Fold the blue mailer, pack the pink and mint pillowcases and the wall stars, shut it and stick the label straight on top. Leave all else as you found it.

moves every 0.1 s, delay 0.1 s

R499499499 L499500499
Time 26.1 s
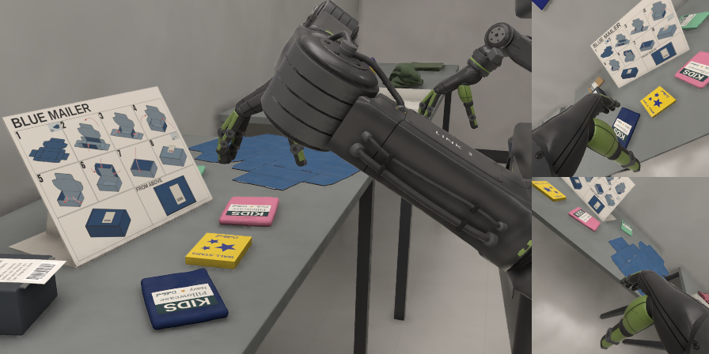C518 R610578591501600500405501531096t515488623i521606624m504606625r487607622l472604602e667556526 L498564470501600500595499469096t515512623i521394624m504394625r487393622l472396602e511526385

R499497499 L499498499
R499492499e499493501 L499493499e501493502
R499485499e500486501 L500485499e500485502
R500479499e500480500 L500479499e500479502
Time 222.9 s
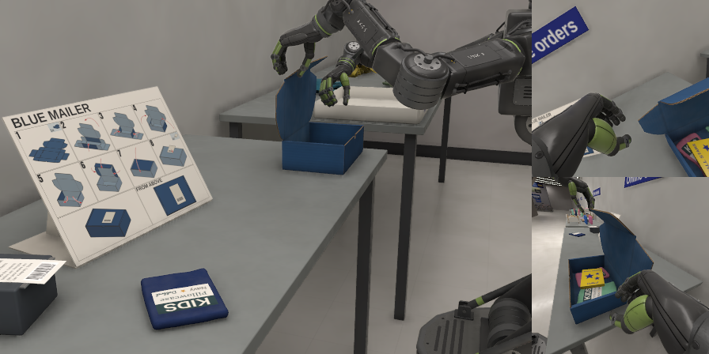C518 R560584713512580441409486462027t515526624i521568625m504568625r488568621l472569610e646561730 L515548612491595531593519469025t515474625i521433625m504433625r488432622l472430609e575544530

R501488519494515495500 L487513498509502490500
R499487519494517495500 L488513500511502491500
R497487517495517496500e511495508 L489514502512502492500
R493486514495517496500 L490514503512502492500
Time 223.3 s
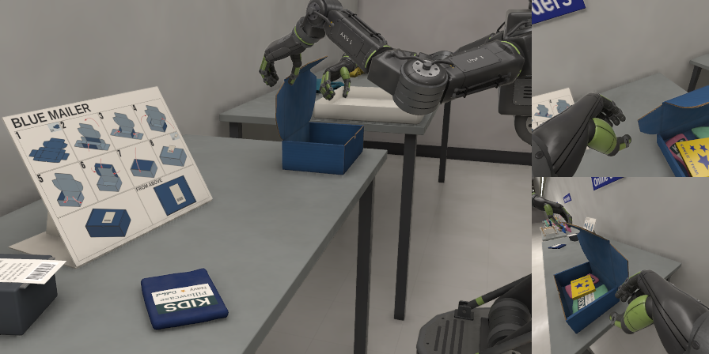C518 R559579721503573432401491486027t515526624i521568625m504568625r488568621l472569610e651560734 L509554613507589545594509468025t515474625i521433625m504433625r488432622l472430609e575548531

R489484509495517497500 L490515503513502492500
R484485505495518497500 L490516504513501493500
R479484500495518497500 L490515504512501493500
R475482497496518497500 L490514504513502493500
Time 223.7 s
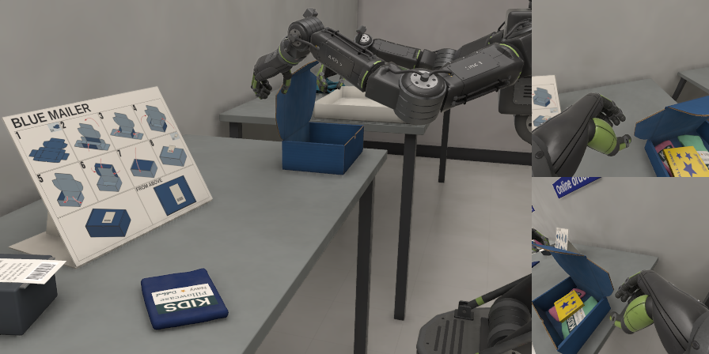C518 R552573725488568428401496513027t515526624i521568625m504568625r488568621l472569610e652559735 L505561615518578561594504467025t515474625i521433625m504433625r488432622l472430609e575553534

R474482496496518498500 L490514503513502493500
R479485496496514499500 L492512503510501494500
R490492497498507499500 L497505502505500497500
hold
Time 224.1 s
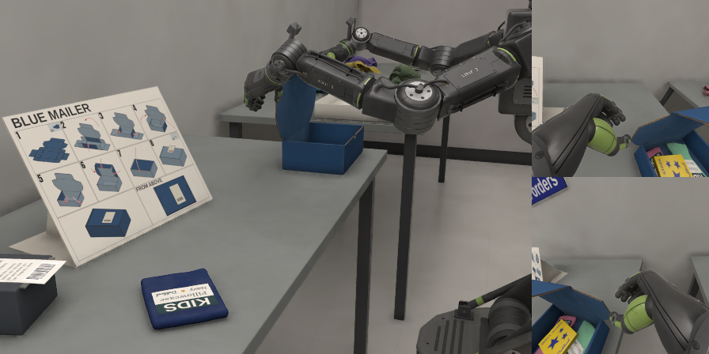C518 R542567723473564428406500535027t515526624i521568625m504568625r488568621l472569610e649557734 L501566617527564572594500465025t515474625i521433625m504433625r488432622l472430609e575558538

hold
hold
L501499499
hold
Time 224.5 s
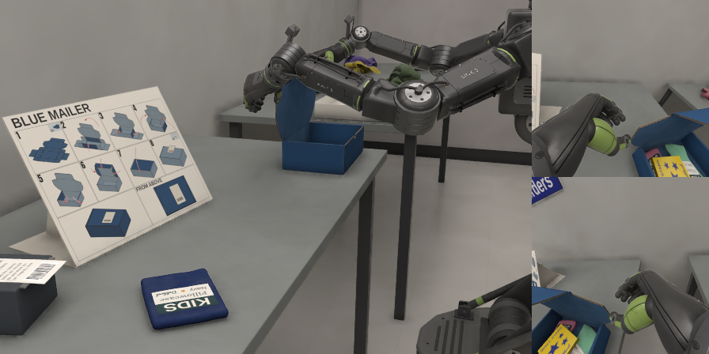C518 R542566723473564428406500535027t515526624i521568625m504568625r488568621l472569610e649557734 L501566617527564572594500465025t515474625i521433625m504433625r488432622l472430609e575558538

R501500500
hold
hold
R502499499
hold
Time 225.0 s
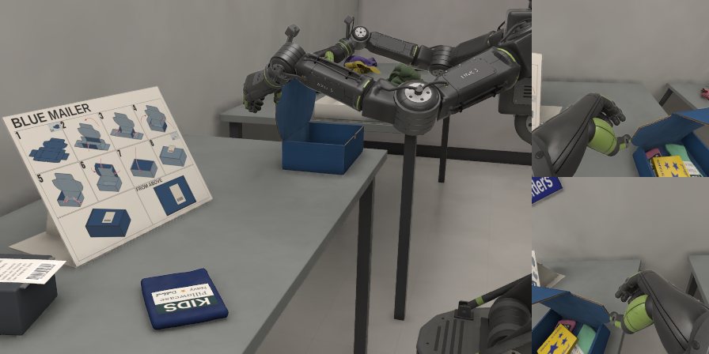C518 R542567723473564428406500535027t515526624i521568625m504568625r488568621l472569610e649557734 L501566617527564572594500465025t515474625i521433625m504433625r488432622l472430609e575558538

R501499499 L502499501
R499500492500501501500 L505500508
R498500483 L510500516
R498501478500501501500 L513500520501500501500
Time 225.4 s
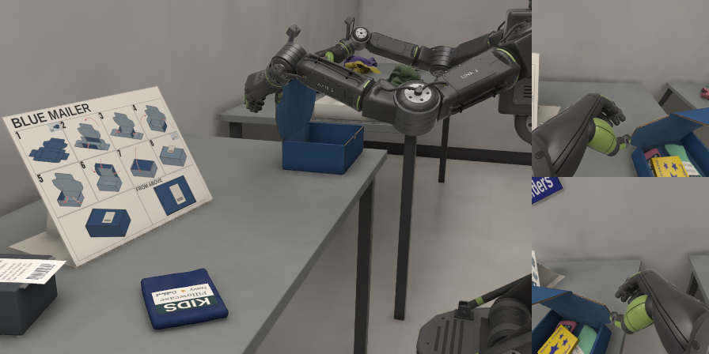C518 R541567720472564429407499536027t515526624i521568625m504568625r488568621l472569610e650558734 L503567621527564572594500465025t515474625i521433625m504433625r488432622l472430609e575558538

R498501478 L513501520501499501500e500503501
R498501478500501501500e500503499 L513501520500499501500
R498500479501501501500e499501499 L511500519500499501500
R499499487e499500499 L508500513
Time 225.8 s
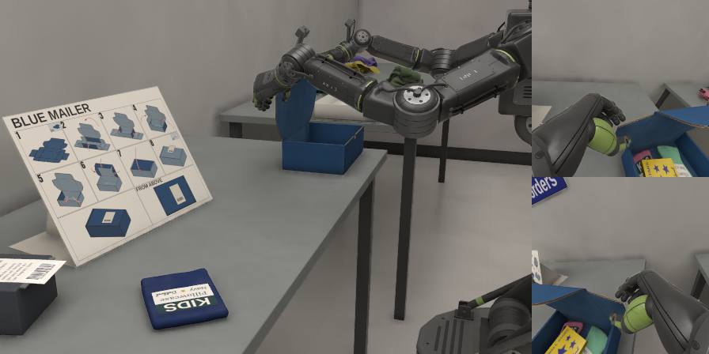C518 R540568711470564429407498537027t515526624i521568625m504568625r488568621l472569610e650559734 L508567629525564572594502466025t515474625i521433625m504433625r488432622l472430609e575560539

R500499495500501500500 L504500505
hold
hold
hold
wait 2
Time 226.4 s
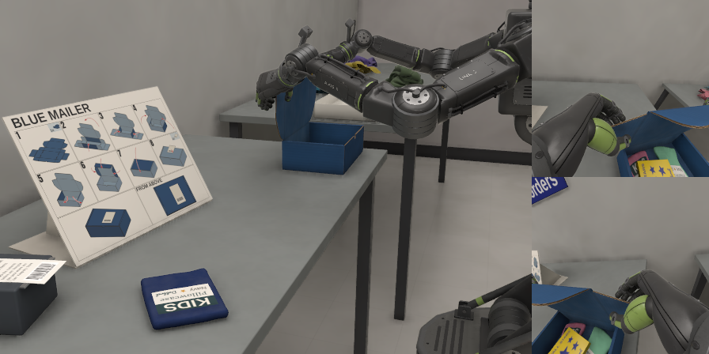C518 R539568710470564430408498538027t515526624i521568625m504568625r488568621l472569610e650559734 L509567631525564573594502466025t515474625i521433625m504433625r488432622l472430609e575560539

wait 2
Rt500505500i500495500m500495500r500496500l500494500 Lt500494500i500505500m500505500r500505500l500505500
hold
Ri500495500m500495500r500496500l501494500 Lt500494500i500505500m500505500r500505500l500505500
Rt500504500i500495500m500495500r500496500l501494500 Lt500495500i500506500m500506500r500505500l500505500
Ri500495500m500495500r500496500l500494500 Lt500495500i500505500m500505500r500505500l500505500
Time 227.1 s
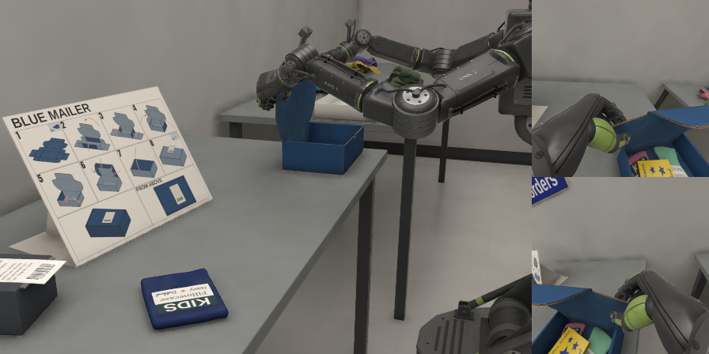C518 R539568710470564430408498538017t515530624i521562625m504563626r488564621l472563610e650559734 L509567631525564573594502466014t515468625i521438626m504438626r488438622l472435609e575560539

Rt499504500i500494500m500495500r500496500l500494500 Lt500495500i500506500m500506500r500505500l500505500
Rt499504500i500494500m500494500r500496500l500494500 Lt500495500i500506500m500506500r500505500l500505500
Rt500504500i500494500m500495500r500496500l500495500 Lt500495500i500506500m500506500r500505500l500505500
Rt500504500i500494500m500494500r500495500 Lt500495500i500505500m500505500r500505500l500506500
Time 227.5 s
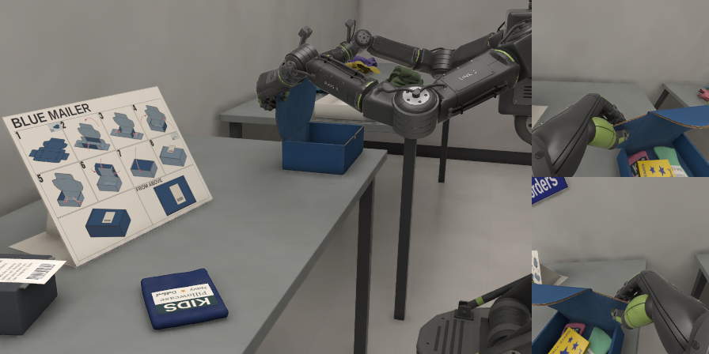C518 R539568710470564430408498538006t515535624i521556626m504556626r488559621l472555610e650559734 L509567631525564573594502466001t515462625i521445626m504445626r487444622l472442609e575560539

Rt500504500r500495500 Lt500495498i500503499m500501499r500507500l500507500
Rt500504500i500499499m500499499r500495500 Lt501485493i500507496m500503497l500506500
Rt501505498i500495498m500498498r500492500l500496499 Lt503475489i499511494m500505496r501504498
Rt502514494i499491496m500496497 Lt503473488i499511494m500505497r501505498
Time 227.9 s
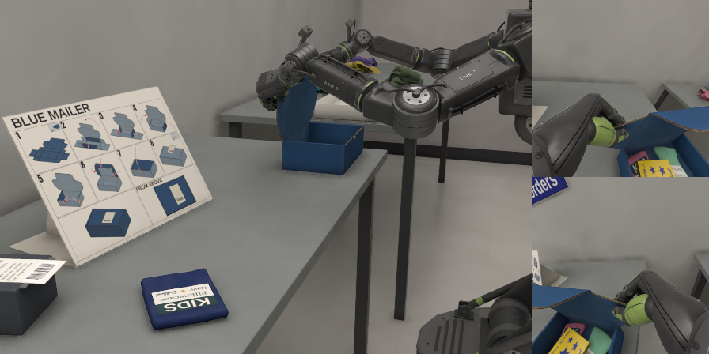C518 R539568710469564430408498538000t515537625i521552626m504553626r487553622l472553610e650559734 L509567631525564572594502466000t515462624i521448626m504448625r487449623l472449610e575560539

Rt503523490i499487495m500493497r501497499 Li499512495m500505498
Rt503527488i499488494r501497498 Lr501504498
Lr501505498
Rr500498499 Li499513494
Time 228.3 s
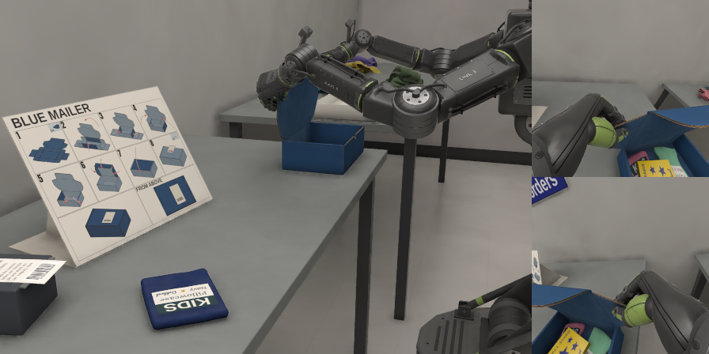C518 R539568710470564430408498538000t515537624i522549625m504550624r488549621l472549609e650559734 L509568631525564572594502466000t515460624i521448626m503448625r487449622l472450609e575560539

hold
Ri498486494m500495498
hold
hold
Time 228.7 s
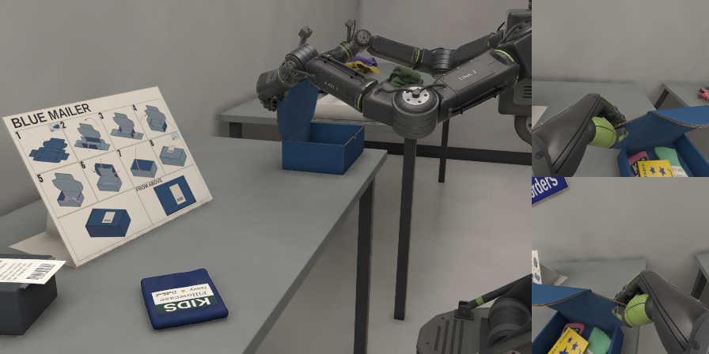C518 R539568710470564430408498538000t516538624i525550626m504550625r487550622l472549609e650559734 L509568631525564572594502466000t516460624i522448625m503448625r487449622l472450609e576560539

hold
hold
R504498498500507500500 L504499500500493500500
R506498497500514500500t500526489i492486493m501495497r501497499 L507499499501486500500
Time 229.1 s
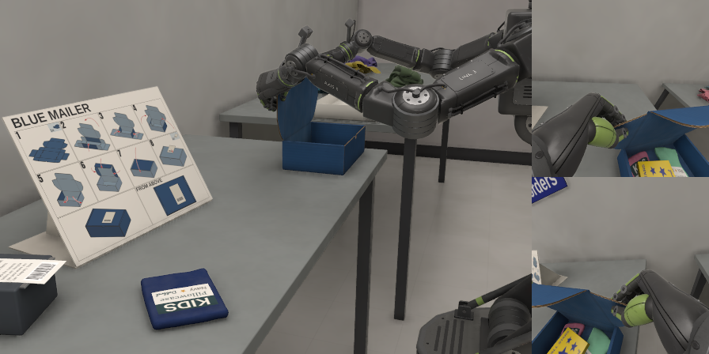C518 R539568710467565431409498542000t517537624i527549625m504550625r487550622l472549609e651559734 L509568631522565573595502470000t515460624i522448625m503448625r487449622l472450609e576560538

R508498495499516501500 L510499498501483500500
R508499495499516501500 L510499499501483500500
R507500495499517500500 L509499500501483500500r501506497
R506500494499517500500m500494497r501495497 L509500501501484500500
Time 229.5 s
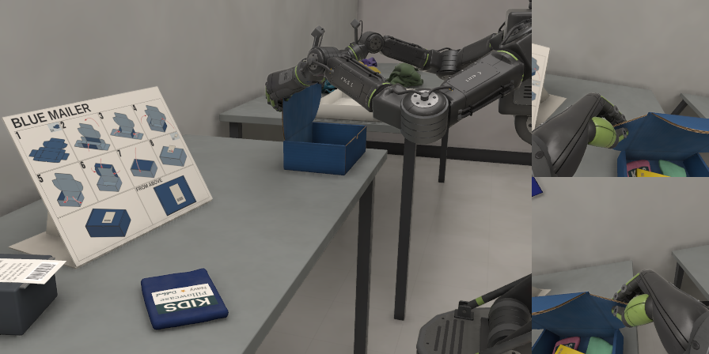C518 R542568709451564441422498563000t516537624i525549625m504551625r488551622l472549609e657560736 L511568630502564577600503495000t515460624i522448625m503448625r487448623l472450609e579562533

R507500493499517501500 L510500501501484499500
R507500491499517501500 L511500501501483499500
R507500490499516500500 L512500502501483500500
R507500489499517500500m501493496r500495497 L512500503502483500500
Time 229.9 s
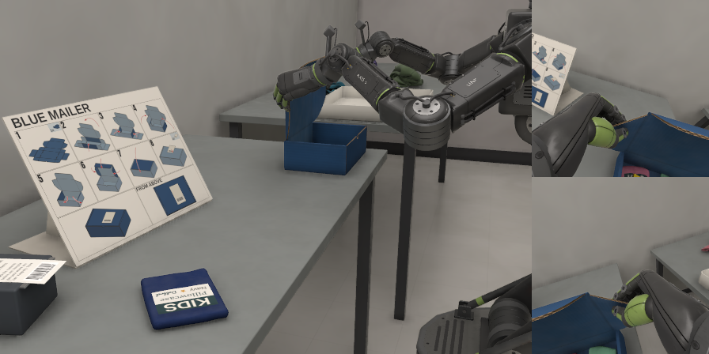C518 R544568707437563455440498580000t516537624i525549625m504551625r488552622l472549609e657565734 L515568630483564575598503519000t515460624i522448625m503448625r487448622l472450609e580566534

R506500489500517501500 L511500504502483500500
R505500488500517501500 L511500505501483500500e497509519
R505501488499517500500t502525489i494485492 L512500506501483499500e495507523
R504501487499516500500 L511500507502484499500
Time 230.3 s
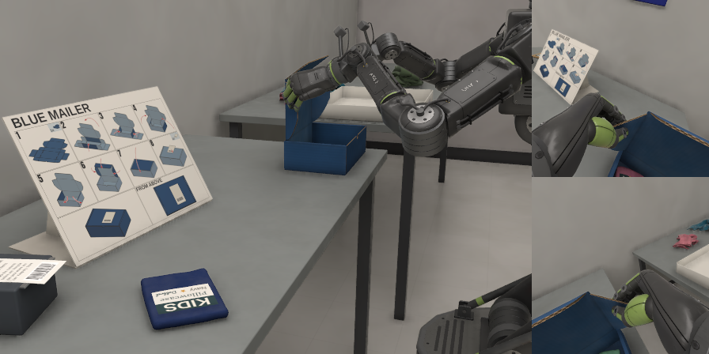C518 R546568703427562472462497593000t516538624i524550625m504551624r487551621l472549609e652569729 L518568631464563569590503544000t515460624i522447625m503448625r487449622l472450609e580570541

R504501486499516500500 L512500508502484500500
R503502484499517500500i497485493e476506479 L512500510501483500500i497515493r501504498
R500502480499517500500e471504475 L513500515501483500500
R499503478500515501500i499486494r501497499 L514501517501485501500
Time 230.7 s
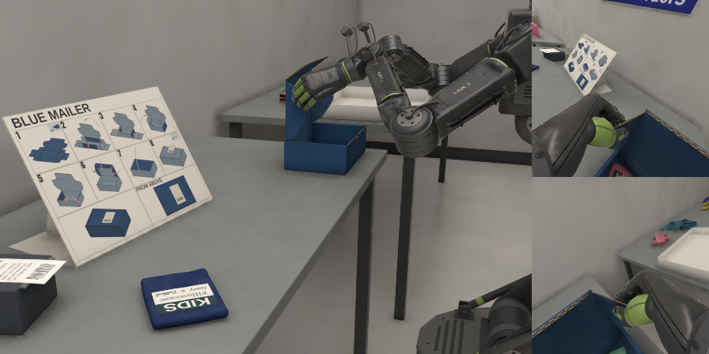C518 R547568698421561490486498599000t515539624i518551625m504550624r487549620l472549609e642572721 L522568634448561560576502565000t515459624i518446625m503448625r488451621l472450609e578574555

R506508481502510505500i501487495r501499500 L517506510503491505500
R514512486503504509500i500485494 L521511502504497509500r500500499
R518515488504500510500i496480491 L523515497504500510500e512515486
R518517490504499509500t500523490i498481492 L522517497503501509500e512513484
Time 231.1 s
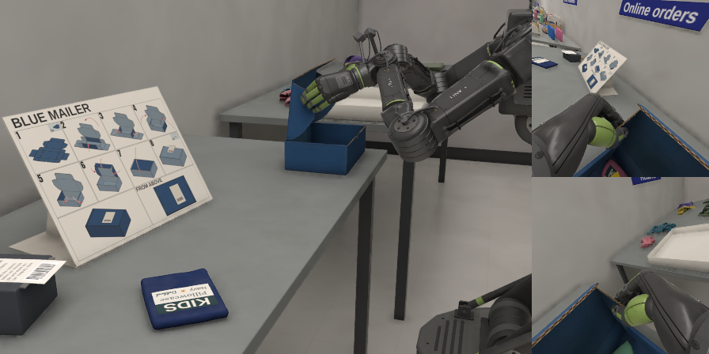C518 R552570693414551501496493600000t517539624i522553626m504550624r488548620l472549609e643578717 L529570634435550557569508572000t515459624i517445626m503448625r488452620l472450609e582579556

R516519491503499507500 L520519498502502506500t502477490m501505498r500499501
R514520492502499505500t500524490i499483493 L518520498502502504500
R513522492502499503500 L516522498501502503500
R511523493502499503500i497482492e514509501 L515523499501502503500
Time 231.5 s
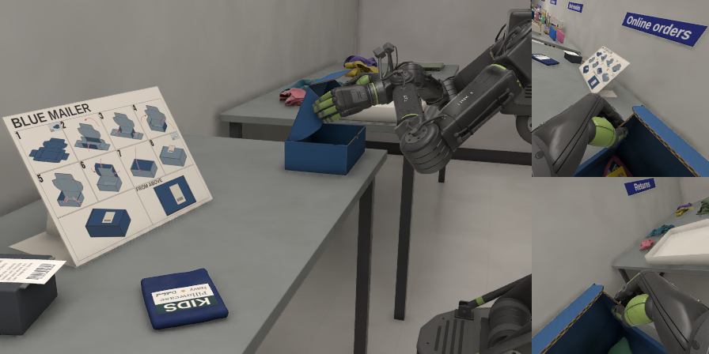C518 R560577690409541503498489599000t518538624i525552626m504550624r488548620l472549609e651583717 L537576632430541559568512573000t515459624i517445626m504447625r488451621l472450609e587584550

R510523492502498503500i494480491e513507501 L513525499501502502500i503516494r500501500
R508523492502498502500 L511525500501502502500
R504516495t499525489i496481492 L507517501t501478490
R500509497 L502509503
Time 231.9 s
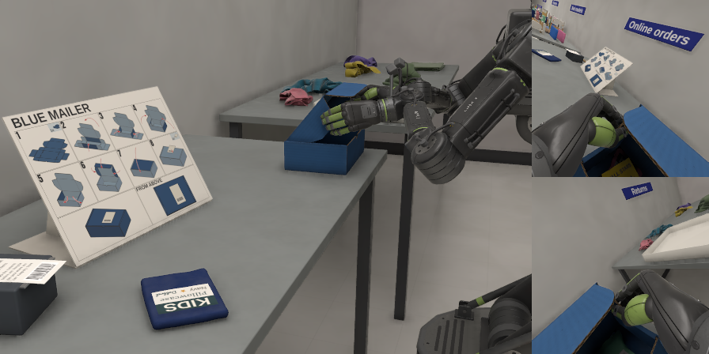C518 R564583688406535503498487599000t517538624i522553626m504549624r488548620l472549609e656586718 L541583630428535560567514573000t516459624i519444626m504447626r488451621l472450609e592588547

R498506498
hold
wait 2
Lt499489496i500509497m500503499
L500503504t500499500i500501500m500501500
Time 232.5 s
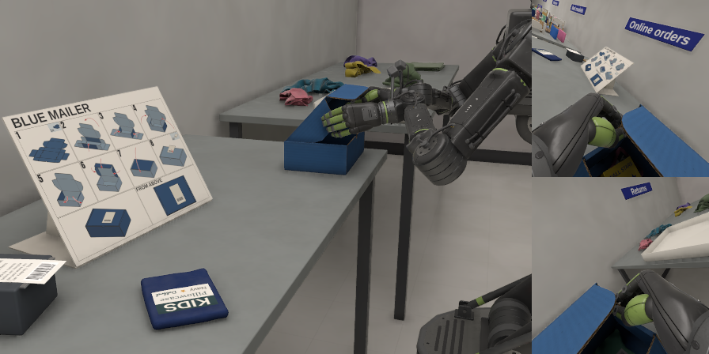C518 R564584688407535503498487599000t517538624i524552626m504549624r488548620l472549609e656586718 L541583630428535560567514573000t516459624i519444626m504447626r488451621l472450609e592588547

Rt498525488i496481491 Lt500502500i500498500m500498500r500498500l500498500
Lt500504500i500496500m500496500r500495500l500495500
Lt499510499i500491499m500489500r500488501l500486500
Rt500525489i500484493 Lt499510500i501490499m500490499r500490500
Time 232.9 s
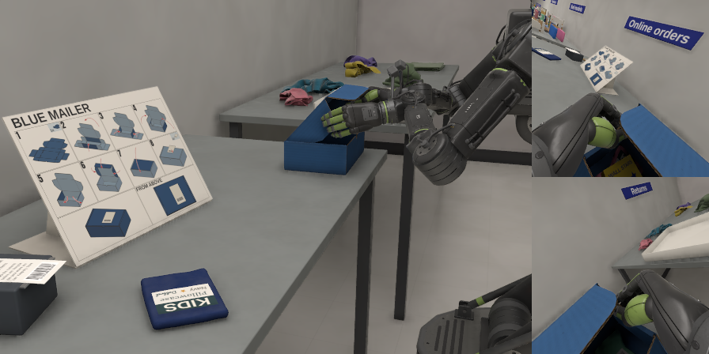C518 R564584688407535503498487599000t515538624i519552626m504549624r488548620l472549609e656586718 L542584631429536560568513572005t516462624i519440626m504443626r488448621l473447609e592588547

Ri500485494 Li502493498r500492500l500492500
Li502498499r499493500l500494500
Ri503487495 L499500500499500500500i501502500
Li500503500
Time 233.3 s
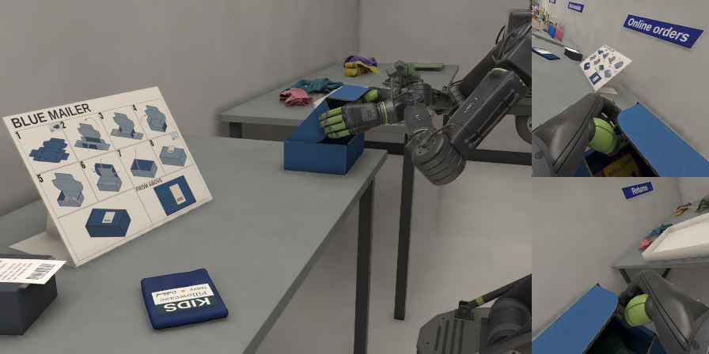C518 R563584688407536503498487599000t515538624i517552626m504549624r488548620l472549609e656586718 L541584631429537561568513572022t515471624i521432625m504435625r488437621l473435609e592588547

Li500503500m500501500
Rt498525489i500483493 L501499499i500502500
L505498497
L512498494e501499495
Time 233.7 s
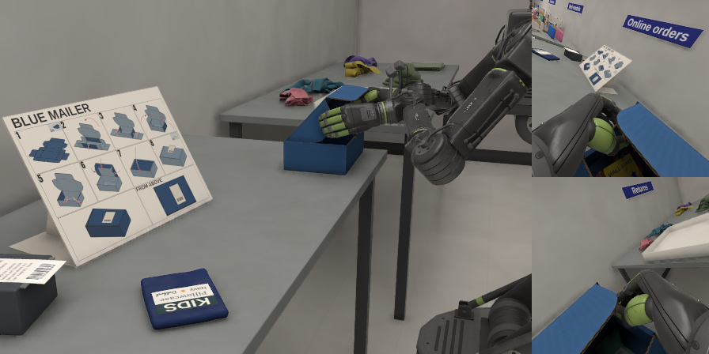C518 R563584688407536502497487599000t517538624i521553626m504549624r488548620l472549609e656586718 L541584631429537560568514572021t515471624i521434625m504435625r487435621l473433609e592588547

Rt497524489i498482492 L518498491e506503493
L519497490e513509494
L515498492e513510496
Le507505499
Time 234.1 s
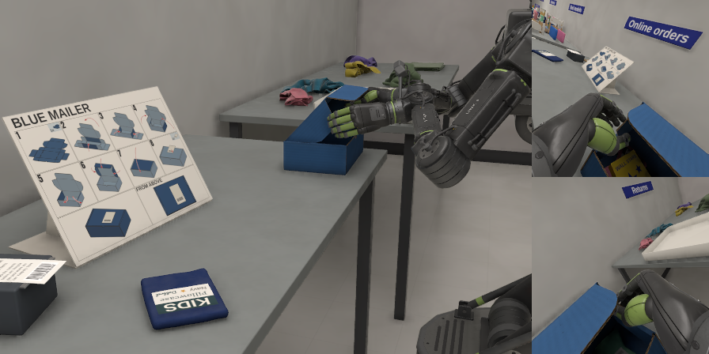C518 R563584688407536503498487599000t517538624i522552626m504549624r488548620l472549609e656586717 L548583628430537560569514572021t515471624i521435625m504436625r487435621l473433609e596590544

hold
L500499500
hold
Rt496524489m501495498
hold
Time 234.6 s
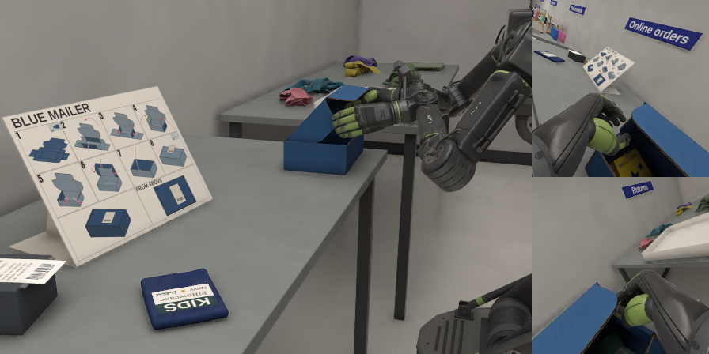C518 R563584688407536503498487599000t517538624i522552626m505550624r488548620l472549609e656586717 L549583628429537560568514572021t515471624i521435625m504436625r487435621l473433609e596591544

hold
Rt495524489m500496498 L500500499
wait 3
L499496494496506497500t500512500i500487500m500487500r501489500l500488500
L497494488491511495500t500524500i500477500m500478500r501481501l500476499
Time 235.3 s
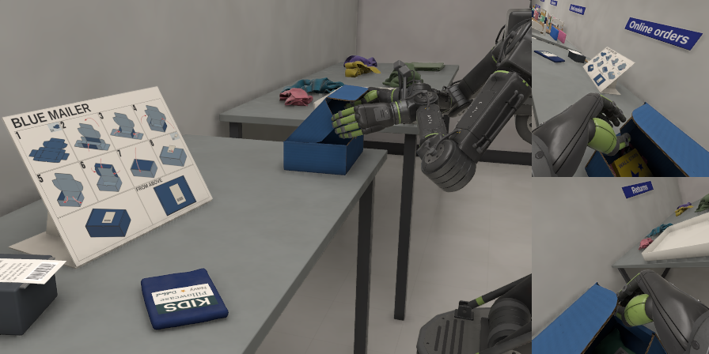C518 R563584688407536503498487599000t517538624i522552626m505549624r488548620l472549609e656586717 L549584627430538561569514571021t515472624i521435625m504435625r487435621l473432610e596589542

L497493485489513494500i500478500m500481500l499479499
L497493486489514494500m500487500r500486500l500488498
L498493487489514494500r499492499
L498492488489514494500
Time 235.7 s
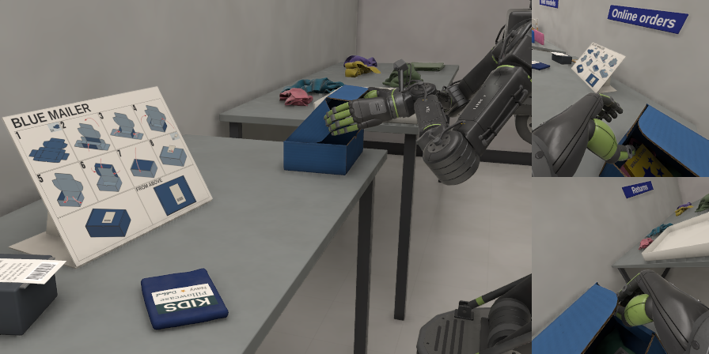C518 R563584688407536503498487599000t517538624i522552626m505550624r488548620l472549609e656586717 L548582622447554566583517553067t515494624i521412625m504413625r488414622l472409609e593579528

L497491490489513494500r500498500
L497490491489513494500l500501500e493468479
L497489493489513494500e492468483
L497487495489513495500l500501501
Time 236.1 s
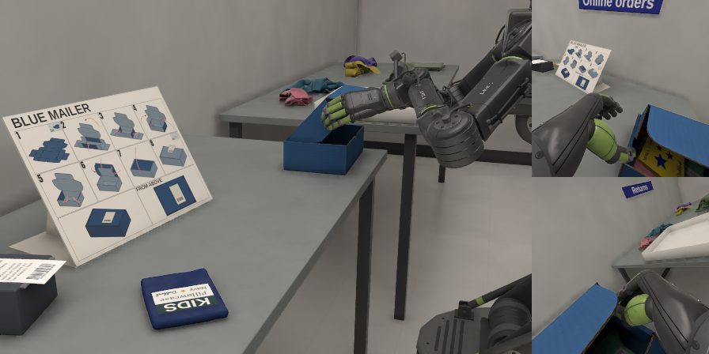C518 R563584688407536503498487599000t517538624i522552626m505550624r488548620l472549609e656586717 L547578617466568564593516532069t515495624i521411625m504411625r488410622l472409608e590565519

L497485499488513495500l500501501
L496482501487512495500
L496480504487512496500l500499500
Rt494524489 L496479506487512496500
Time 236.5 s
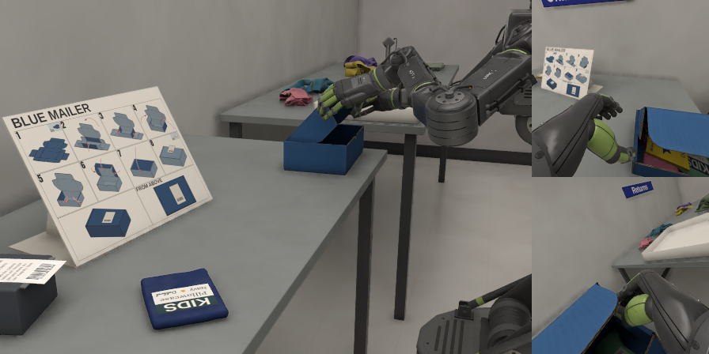C518 R563584688407536503498487599000t517538624i522552626m505549624r488548620l472549609e655586717 L545572617483581556598513511069t515495624i521411625m504411625r488410622l473410609e585556519

L496478507487512496500
L497478508487512496500
L497479509487513496500
L498479512487512496500
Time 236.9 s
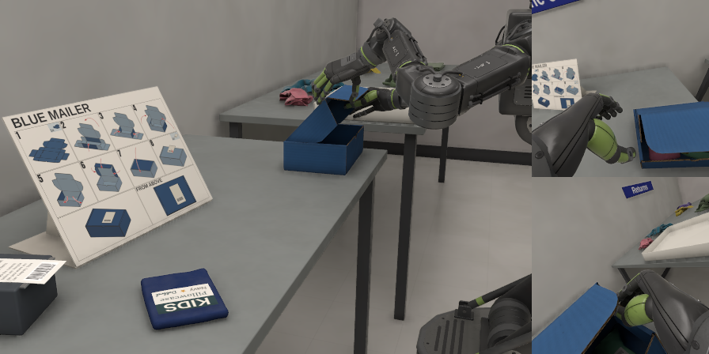C518 R563584688407536503498487599000t517538624i522552626m505549624r488548620l472549609e655586717 L544563620497591541599507490069t515495624i521411625m504411625r488410622l473410609e577549527

L500481520487511497500
L503484530487510497500
L507491541489507497500e480482552
L511497549491504498500
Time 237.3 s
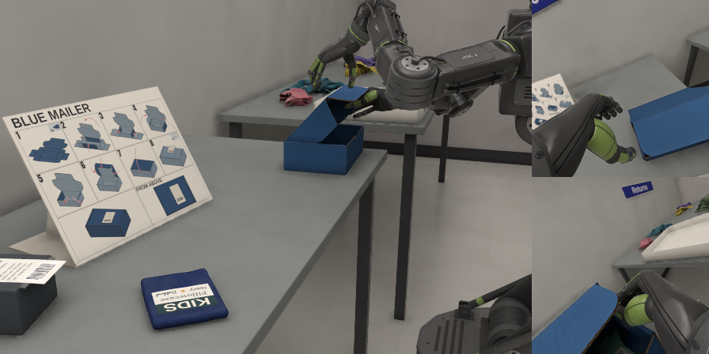C518 R563584688407536503498487599000t517538624i522552626m505549624r488548620l472549609e655587717 L545556629508597522596498474069t515495624i521411625m504411625r488410622l473410609e569542546

L512499551492503499500
L512499552492503499500
L511500551493503499500
L512500551493503499500e504485557
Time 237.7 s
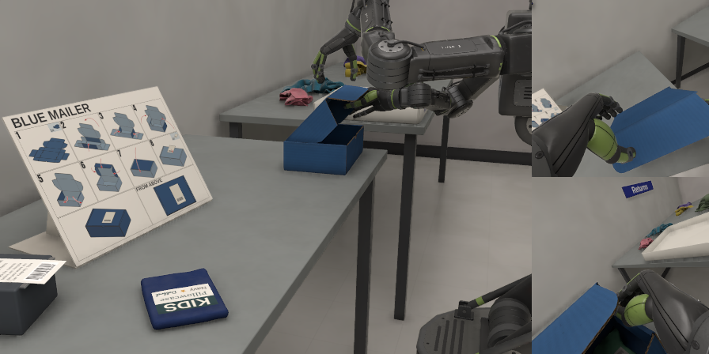C518 R563584688407536502498487599000t517538624i522552626m505549624r488548620l472549609e655587717 L550557651511599508595492469069t515495624i521411625m504411625r488410622l473410609e566537572

Re502497500 L512501551493502499500e508475553
L511504549493502500500e512478551
L508520536495502500500e511499538
L505531521498501500500e506511520
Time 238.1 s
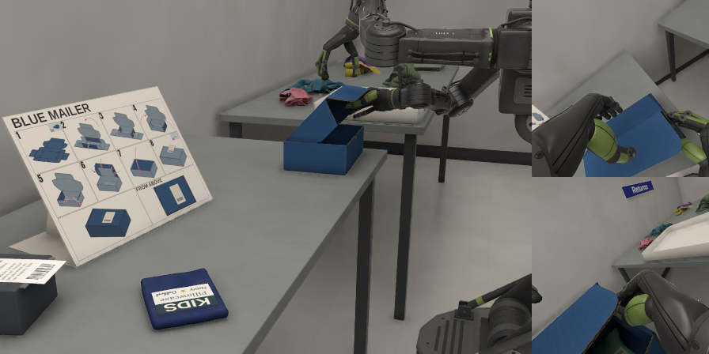C518 R563584688407536502497487599000t517538624i522552626m505549624r488548620l472549609e655587717 L555559673512599497593487467069t515495624i521411625m504411625r488410622l473410609e571530593

Rt493525489 L502524507e502510506
L501508501500500500500e501505501
hold
hold
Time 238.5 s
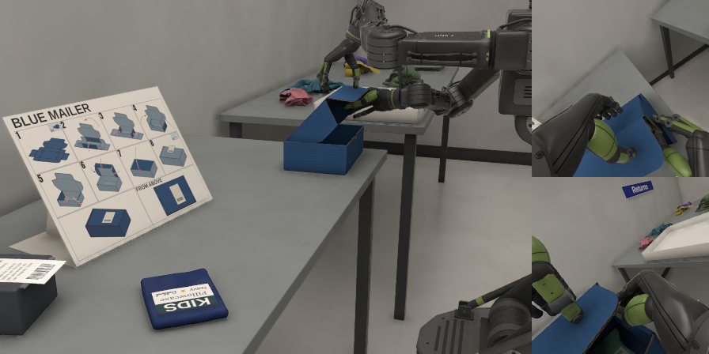C518 R563584688407537502497487599000t516538624i522552626m505549624r488548620l472549609e656586717 L556567676513599495593486467069t515495624i521411625m504411625r488410622l473410609e571533595

Rt497518493i498486495m500497499 L500499498
R500501499t498507498i499495499m500499500
Rt500499500i500501500m500501500r500501500l500501500
Rt500497500i500503500m500503500r500504500l500504500
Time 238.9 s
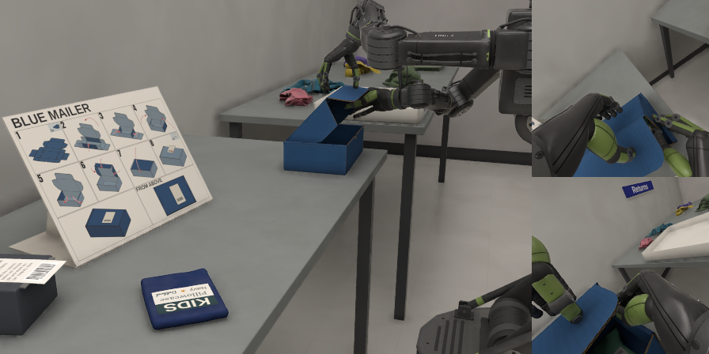C518 R563584688407537502497487599000t517537625i521553626m505550624r488549620l472549609e656586717 L556567676513599495593486467069t515495624i521411625m504411625r488410622l473410609e571533595

R500500499t499495500i500505500m500506500r500506500l499505500
Rt498489499i500514499m500512500r500509500l499514501
Rt498492500m500512501r500509501l500513500
Rt499497500i500507499r499510501l501510500
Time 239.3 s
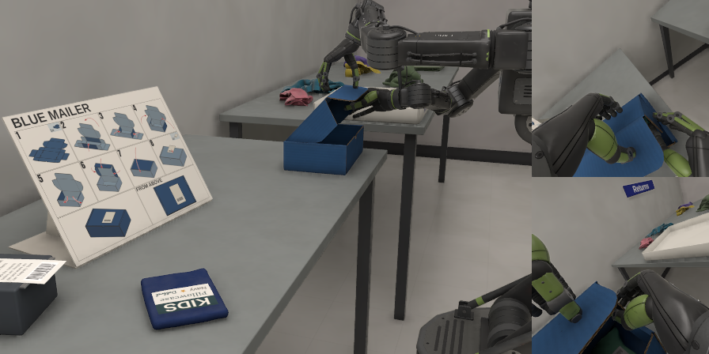C518 R563585688407537502497487599020t516528624i521564626m505561624r488558620l471562609e656586717 L556567676513599495593486467069t515495624i521411625m504411625r488410622l473410609e571533595

Rr499507501l501505500
Ri500498500r499505501l501503500
hold
hold
R502498498
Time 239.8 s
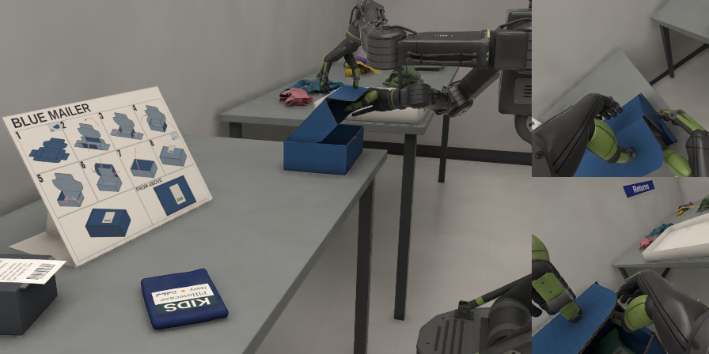C518 R563585688407537502497487599021t515529625i521565625m505564625r487565622l473567609e656586717 L556567676513599495593486467069t515495624i521411625m504411625r488410622l473410609e571533595

R509498497e506506498
R516498495e512511495 Lt500500501
R520497495e514510496
R519496495e513509496 L501499499
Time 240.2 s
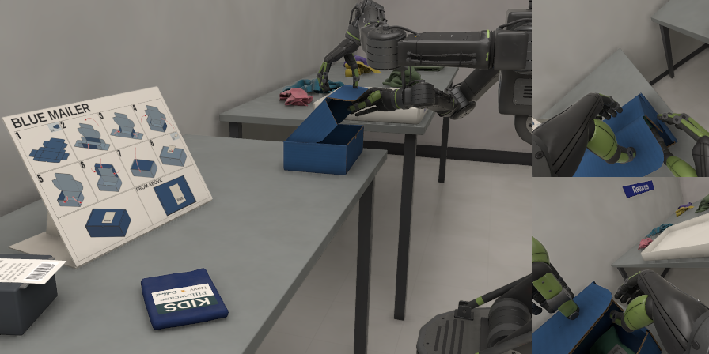C518 R568584687407538502497487599021t515529625i521564625m505564625r487565622l473567609e660589716 L556567676513599495593486467069t515495625i521411625m504411625r488410622l473410609e571533595

R512498496 Lt500501500
R504499498
hold
hold
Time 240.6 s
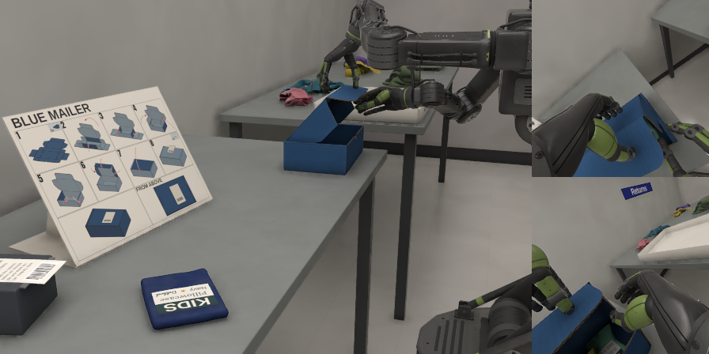C518 R572584686407538502497487599021t515529625i521564625m505564625r487565622l473567609e662591716 L556567676513599495593486467069t515495625i521411625m504411625r488410622l473410609e571533595

hold
Lt500501499
R500499498
hold
Lt501500500
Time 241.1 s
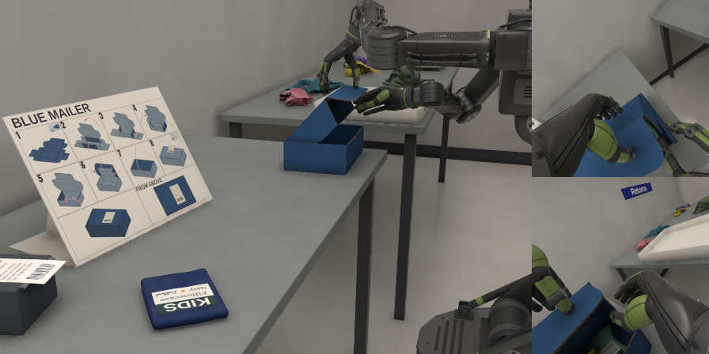C518 R571584686407537502497487599021t515529625i521564625m505564625r487565622l473567609e662591715 L556567676513599495593486467070t515496624i521411625m504411625r488410622l473410609e571533595

Lt500499500
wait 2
R502499504502494495500t500489500i500512500m499512500r500510500l500511500
R504499510503489490500t500477500i499522500m499524500r500519500l499522500
R505499513503486489500t500467500i499533500m500530501r500528501l500526498 Lt500500501
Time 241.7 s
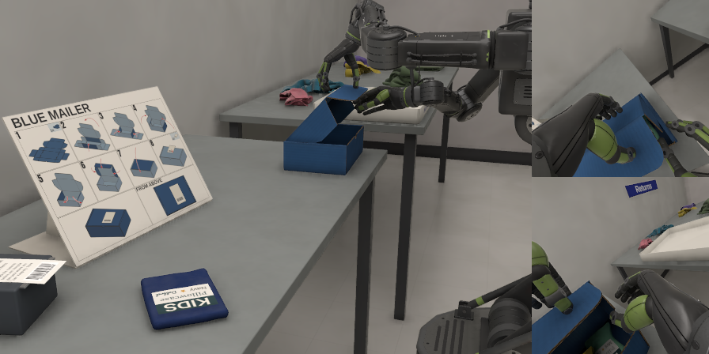C518 R572584688410544495488485598041t515519625i521575626m504575625r487574622l472578610e665588720 L556567676513599495593486467069t515496624i521411625m504411625r488410622l473410609e571533595

R504500512503486489500t500470498i500531498m500524501r501526501l500521495
R504500512504486488500t500480497m500520499r500520499l501512495
R503500511504486488500t500491498m500512499r500512499l500510495 Lt500499500
R502499511504486488500i500502500r500508499l500506497e513468524
